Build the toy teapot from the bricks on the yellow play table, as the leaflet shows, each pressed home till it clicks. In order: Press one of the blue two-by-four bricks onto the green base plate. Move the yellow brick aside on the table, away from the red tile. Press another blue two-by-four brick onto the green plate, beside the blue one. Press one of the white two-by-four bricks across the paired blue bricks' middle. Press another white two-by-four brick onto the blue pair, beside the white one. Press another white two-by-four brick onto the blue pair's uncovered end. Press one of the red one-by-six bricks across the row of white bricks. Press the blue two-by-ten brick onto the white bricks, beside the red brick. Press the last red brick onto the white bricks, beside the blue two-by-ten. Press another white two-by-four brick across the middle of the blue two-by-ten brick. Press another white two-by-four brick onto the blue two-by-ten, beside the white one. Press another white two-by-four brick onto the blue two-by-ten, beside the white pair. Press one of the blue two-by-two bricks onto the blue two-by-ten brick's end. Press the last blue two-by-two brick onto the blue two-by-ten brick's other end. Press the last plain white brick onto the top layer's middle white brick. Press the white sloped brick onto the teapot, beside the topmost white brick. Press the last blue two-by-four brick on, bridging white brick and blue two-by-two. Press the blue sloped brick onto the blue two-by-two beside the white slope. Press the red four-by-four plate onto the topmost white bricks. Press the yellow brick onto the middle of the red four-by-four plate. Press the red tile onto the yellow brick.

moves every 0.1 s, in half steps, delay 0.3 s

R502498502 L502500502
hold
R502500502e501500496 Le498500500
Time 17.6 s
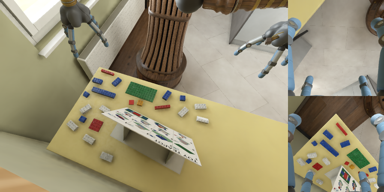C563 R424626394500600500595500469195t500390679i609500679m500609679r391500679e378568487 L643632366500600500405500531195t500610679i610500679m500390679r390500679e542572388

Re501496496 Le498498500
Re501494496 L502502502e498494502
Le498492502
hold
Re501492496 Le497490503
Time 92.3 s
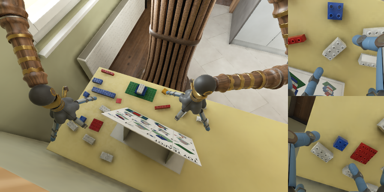C563 R402686305501600501579500439105t500438679i645500658m500563678r354500657e383562393 L558688318500600500575500566106t500563679i646500657m500437679r353500657e661610337

hold
hold
R501498502
hold
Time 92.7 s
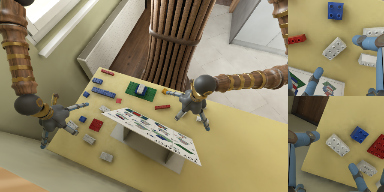C563 R392688298501600500579500438105t500438679i645500658m500563678r354500657e386565389 L558688318500600500575500566106t500563679i646500657m500437679r353500657e661610337

L500510500t500494500m500506500
L500530500498498501500t500489500m500511500
L501534502t500488500m500512500
L502524501t500488500m500512500
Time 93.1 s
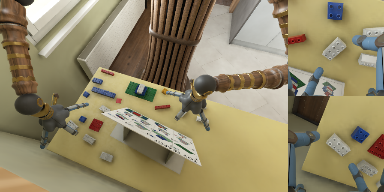C563 R392688298500600500579500438105t500438679i645500658m500563678r354500657e386565389 L558688318500600500575500566106t500563679i646500657m500437679r353500657e661610337

L502512501t500488500m500512500
Lt500488500m500512500
Lt500488500m500512500
Lt500497499i499500501m500504499r501500501
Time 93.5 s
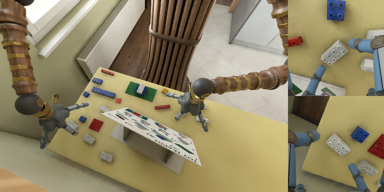C563 R392688298500600500579500438105t500438679i645500658m500563678r354500657e386565389 L558694318500600500574500567082t500550679i646500657m500449679r353500657e660612339

Lt500488495i496500503m500518493r503500503
Lt500477488i493500506m500534482r506500506
L501494502t500470484i493500506m500542475r509500507
L501480502i492500506m500541476r510500508
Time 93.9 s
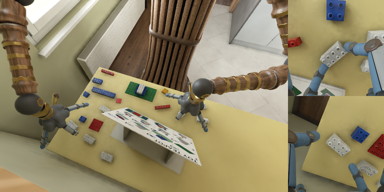C563 R392688298500600500579500438105t500438679i645500658m500563678r354500657e386565389 L558695318500600499575500567060t500539679i646500657m500459680r354500657e660612339

L493470506t500471485i492500506m500541477r509500507
L479466514i492500506r505500503
L458468526i492500505r502500501
L432474540i492500505r501500501
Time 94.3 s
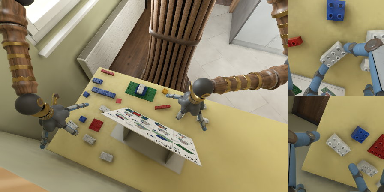C563 R392688298500600500579500438105t500438679i645500658m500563678r354500657e386565389 L558693318500600499574500567056t500537678i639500664m500461678r365500667e660612339

L418480548i492500505r505500503
L413484551i492500505
L413486553500498500500i492500504r503500502
R502498501 L415488553500494500500i496500502r503500501
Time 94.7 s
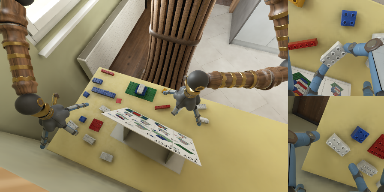C563 R393688298500600500579500438105t500438679i645500658m500563678r354500657e386565389 L549686323500600499574501567056t500537678i629500671m500461678r370500670e653615335

L415486553501488502500i497500501r502500501
L414486551501478502500i497500501
L414486551498472501500r504500502e400546522
L417488552498472501500i497500501e401540525
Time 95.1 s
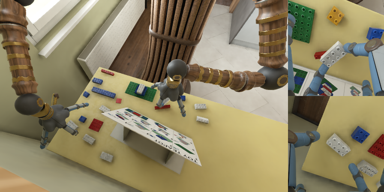C563 R392688298500600500579500438105t500438679i645500658m500563678r354500657e386565389 L529683335501600500573500568056t500537678i620500676m500461678r374500673e633625332

L417488552499472502500e405536531
L418488550499472502500e405530533
L422494547499474502500r502500501e413512514
L427502545499476502500e421484476
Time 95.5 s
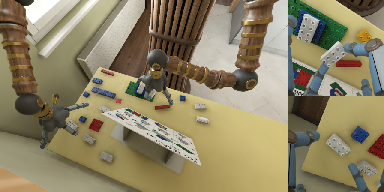C563 R392688298500600500579500438105t500438679i645500658m500563678r354500657e386565389 L510680346501600500558499581056t500537678i617500677m500461678r379500675e610635337

L441508535499480502500e439470459
L464514518e466476468
L486514508501496504500e491486482
hold
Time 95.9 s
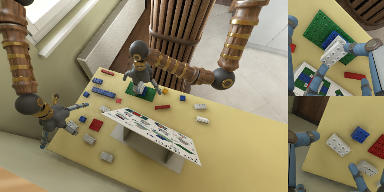C563 R392688298500600500579500438105t500438679i645500658m500563678r354500657e386565389 L492679357501600500540499592056t500537678i616500677m500461678r381500676e590637339

hold
hold
hold
hold
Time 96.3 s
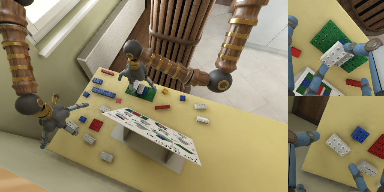C563 R392688298500600500579500438105t500438679i645500658m500563678r354500657e386565389 L487682360501600500535500594056t500537678i616500677m500461678r381500676e585634335

hold
L504498499
L503498497
hold
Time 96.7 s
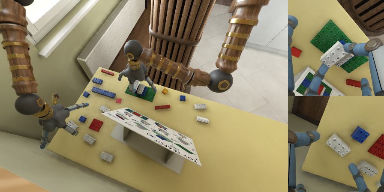C563 R392688298500600500579500438105t500438679i645500658m500563678r354500657e386565389 L487682360500600500535500594056t500537678i616500677m500461678r381500676e585634335

hold
hold
L503514503499502502500e504490484
L504528505e509482473
L505526503e508488483
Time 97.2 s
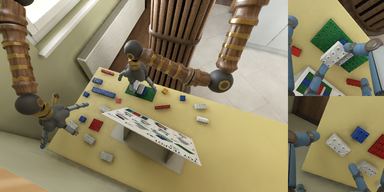C563 R392688298500600500579500438105t500438679i645500658m500563678r354500657e386565389 L487682359500600500535500594056t500537678i616500677m500461678r381500676e586634335

L506518500e507498496
L505512503e506502500
L502506501501500502500
hold
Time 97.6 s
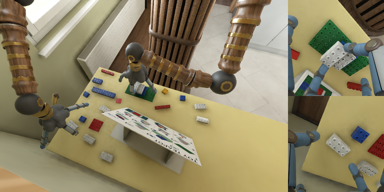C563 R392688298500600500579500438105t500438679i645500658m500563678r354500657e386565389 L487686359499600499536501593056t500537678i616500677m500461678r381500676e587632331

L501500498
hold
L504500499
L507500502
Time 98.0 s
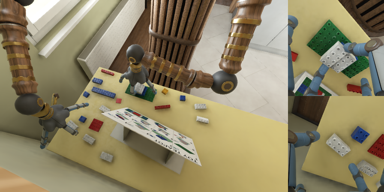C563 R392688298500600500579500438105t500438679i645500658m500563678r354500657e386565389 L488688359498600500536501593056t500537678i616500677m500461678r381500676e588632331

L505500505
L502500506
L500502506
L499504502
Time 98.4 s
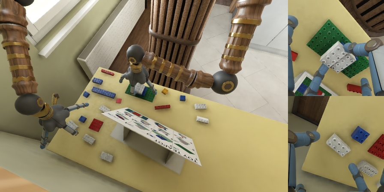C563 R392688298500600500579500438105t500438679i645500658m500563678r354500657e386565389 L488688359498600500536501593056t500537678i616500677m500461678r381500676e588632331

L500506500
L501510498
L501514498
L502514499
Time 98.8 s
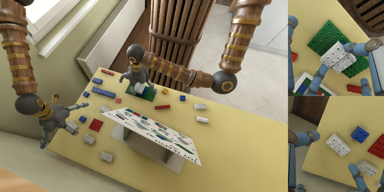C563 R392688298500600500579500438105t500438679i645500658m500563678r354500657e386565389 L488688360498600500536501593056t500537678i616500677m500461678r381500676e588632332

L500514500
hold
L499512498
L499508498
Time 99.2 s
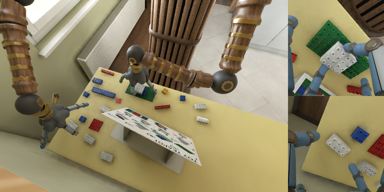C563 R392688298500600500579500438105t500438679i645500658m500563678r354500657e386565389 L488689360498600500536501593056t500537677i616500677m499461678r381500676e588633332

L502502499
hold
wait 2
R502518499t500506500m500495500 L500502500t500485494m500523491
R504536499t500511500m500489500 L500500500t500501500m500501500
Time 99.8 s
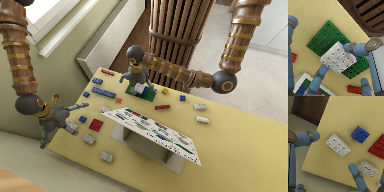C563 R392688298500600500579500438105t500438679i645500658m500563678r354500657e386565389 L488689360498600500536500593056t500537677i616500677m499461678r381500676e588633332

R506532500t500512500m500488500 Lm500499500
R502516501t500512500m500488500 L502500499t500501500m500499500
R501506502t500512500m500489500 L502498499t500501500m500498500
R501500502t500512500m500489500 L502494499t500502500m500498500
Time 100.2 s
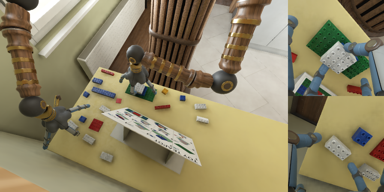C563 R393693298500600500579500438092t500445679i645500658m500556679r354500657e387569388 L488689360498600500536501593059t500539678i616500677m499460678r381500676e588633332

Rt500513500m500489500 L504474501t500510500i513500494m500491500r489500494e494490487
Rt500505500m500489500 L510456499500502500500t500516500i520500489m500485500r484500490e494470464
Rm500499500 L537454490500506500500t500519501i523500486m501482501r479500486e519458449
R502496501t500511495i497500503m500483493r502500502 L566464477500510500500t500514501i517500487m501486501r483500488e554464456
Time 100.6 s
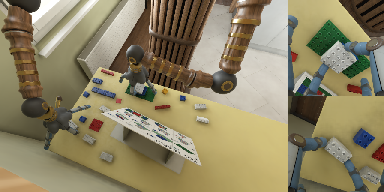C563 R393695298500600500579500438064t500460679i645500658m500543679r354500657e388570388 L488688359498600500536501593064t500541678i616500677m499458678r381500676e588633332

R502482501t500523488i495500505m500469484r506500505 L588476471502518499500i512500491r488500491e582470465
R505464503t500530484i492500506m500460477r510500508 L597486469501526498500i507500494m500496500r493500494e593466470
R513446509500504500500t500530483i492500506m500459476e489464505 L601490468501528498500e598458471
R526436518500510500500t500530484i492500506m500457475r508500506e484454511 L601490468501528498500e600450472
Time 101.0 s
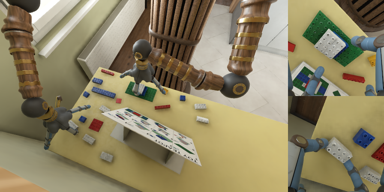C563 R393695298500600500579500438058t500462679i644500659m500540679r355500658e388570388 L497679356498600499542501591101t500561679i640500663m500440679r359500662e594626323

R549438534500520500500i492500505r508500506e481456520 L601492468499528498500i501500499r497500497e600446478
R570452551502528499500i492500505r508500505e480462526 L601492468499526498500e600440485
R581468560502532499500i492500505r508500505e486472523 L601492468501526498500r495500496e601434489
R586482563502532499500i492500505r508500505e489484520 L599492468501528498500e598428494
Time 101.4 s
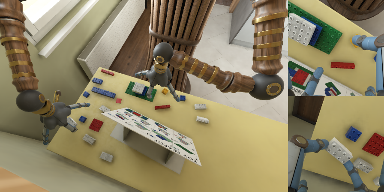C563 R397683301499600499575500434056t500464678i635500666m499540678r365500666e384562390 L519676349498600500560502580105t500562679i645500658m500437679r357500661e616617317

R588494563501532498500i492500505r508500505e494496514 L597492469501528498500r497500497e597430504
R586498561501532498500i491500505e495502512 L595492469501526498500e598442523
R586500561501530498500i492500504m501457475r503500502e498506507 L597492469499526498500
R586500563502530499500 L599492468499526498500
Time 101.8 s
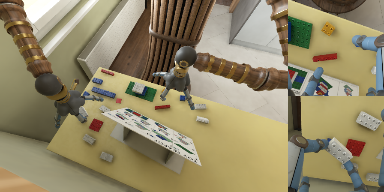C563 R415677314499600499557500418056t500464678i626500672m499540678r374500673e380554397 L541675342498600500576502565105t500562679i646500658m500437679r354500658e640602315

R587498561502532499500 L597490469499526498500
R591500558499532498500i498500501r499500499 L597490469499526498500
R592500555499532498500 L597492469499526498500
R594500553502532499500e512536484 L597492469499526498500
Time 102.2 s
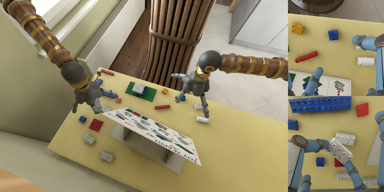C563 R433677327499600500535500406056t500464678i617500676m500540678r378500675e379554400 L563673334499600500588501548105t500562679i646500658m500437679r354500657e662586320

R596500548502532499500r502500500e516540477 L597490469500526500500
R596500546500532500500e522550475 L597490469502526499500
R599500541500532500500r504500502e527556470 L599492468499528498500
R599500537501532498500r505500502e534562466 L597490469499526498500
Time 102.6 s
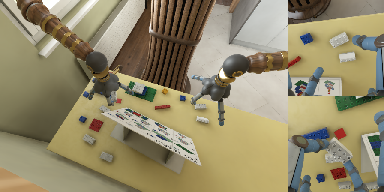C563 R454677339499600500510500401056t500464678i616500677m500540678r378500674e380562399 L584671327499600499596501528105t500562679i646500658m500437679r354500657e680566329

R601500534501530498500e543566461 L592490472500522500500
R600502532500530500500e549568459 L584492473500520500500
R596508531500528500500e554570462 L566492477500512500500
R587514530500524500500e553568467 L546494485499504498500
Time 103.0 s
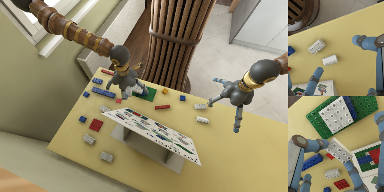C563 R476677348500600500485500401056t500464678i616500677m500540678r383500676e386574393 L606670320500600500600500508106t500562679i646500658m500437679r354500657e690545340

R562520522499514498500e541548476 L524496495
R535522513499506498500e526530489
R512514507 L499498502500500500500
hold
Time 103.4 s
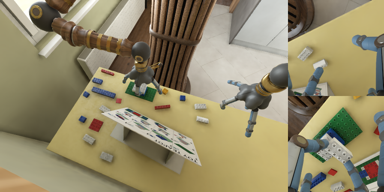C563 R497679354500600500466500406056t500464678i616500677m500540678r385500677e398590385 L619669315500600500600500500106t500562679i646500658m500437679r354500657e694533347

hold
hold
hold
hold
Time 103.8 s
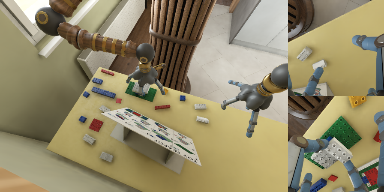C563 R500682355500600500464500407056t500464678i616500677m500540678r385500677e401594383 L620668315500600500600500500106t500562679i646500658m500437679r354500657e694532347

L497498503
L495498505
hold
L499498502
Rt500529485m499457475
hold
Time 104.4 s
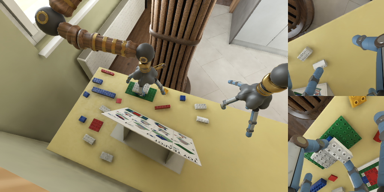C563 R500682355500600500464500407056t500464678i616500677m500540678r385500677e401594383 L619669316500600500600500500106t500562679i646500658m500437679r354500657e694532347

R499500502
R495502505498502501500
R495510505
R497520505
R499524504
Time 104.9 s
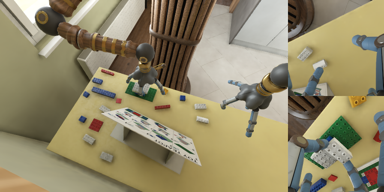C563 R500682355500600500464500407056t500464678i616500677m499540678r385500677e401594383 L619668316500600500600500500106t500562679i646500658m500437679r354500657e694532347

R497522503
R497516503
R499508502
R499504504
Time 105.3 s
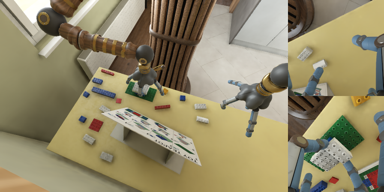C563 R499686355500600499463499407056t500464678i616500677m499540678r385500677e401596385 L619668316500600500600500500106t500562679i646500658m500437679r354500657e694532347

R501502504
R499502504
R497502505
R495502504
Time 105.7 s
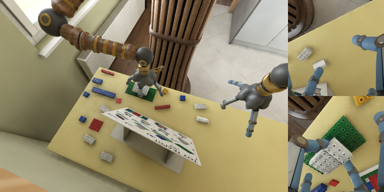C563 R499688356500600499464499407056t500464678i616500677m499540678r385500677e401596386 L619668316500600500600500500106t500562679i646500658m500437679r354500657e694532347

R496502499
hold
R499502498
R501502498
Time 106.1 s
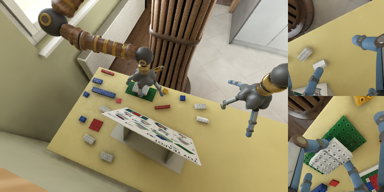C563 R499688356500600499464499407056t500464678i616500677m500540678r385500677e401597386 L619669316500600500600500500106t500562679i646500658m500437679r354500657e694532347

R501504502
R499508504
R499512504
R499516504
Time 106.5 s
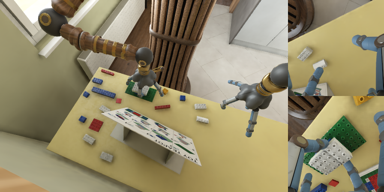C563 R499688355500600499464499407056t500464678i616500677m499540678r385500677e401597386 L619668316500600500600500500106t500562679i646500658m500437679r354500657e694532347

R499514504
R499514502
Rt500530484m501457476
R499510502
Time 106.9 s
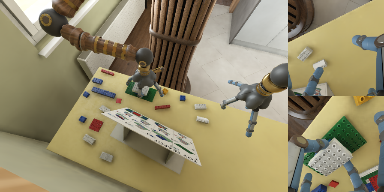C563 R499689355500600499464499407056t500464678i616500677m499540678r385500677e401597386 L619668316500600500600500500106t500562679i646500658m500437679r354500657e694532347

R499506504
R499504504e502496493
Re502496493
R501504502
hold
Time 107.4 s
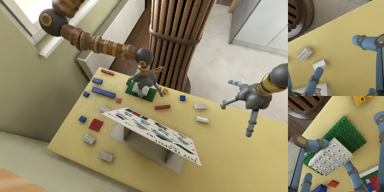C563 R499689355500600499463499407056t500464678i616500677m499540678r385500677e401597386 L619669316500600500600500500106t500562679i646500658m500437679r354500657e694533347

hold
R499502504t500517492m500475489
Rt500502499m500497499
R501500502t500499500m500501500
Rt500498500
R499500502t500498500m500501500
R499494504t500498500m500501500
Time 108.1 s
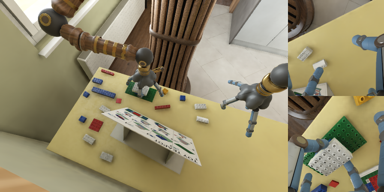C563 R499689355500600499463499407060t500463678i616500677m499542678r385500677e401596385 L619668316500600500600500500106t500562679i646500658m500437679r354500657e694532347

R499476504t500492500i511500494m500506500r488500494
R494460502t500492500i519500489m501507500r480500489
R469456500i520500488m501505500r480500489
R440462500i519500487m501501500r481500487
R415474501500498500500r487500490e443444547
